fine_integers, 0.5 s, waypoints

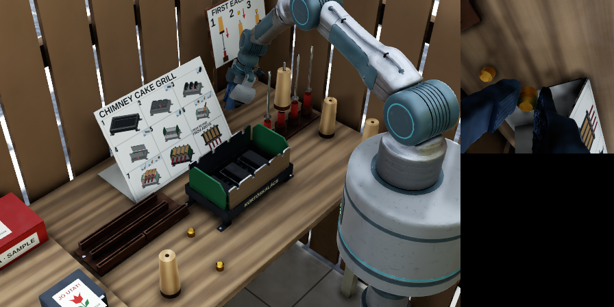R 649 -369 89, 27 15 -95, -50 87 -1, 20. Base. Camera -3 1202 1325, 29 -70 -65, -92 -38 0
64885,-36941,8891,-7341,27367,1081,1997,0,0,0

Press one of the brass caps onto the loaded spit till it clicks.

56089,-36831,26653,-289,28655,0,42,5,-2,-1
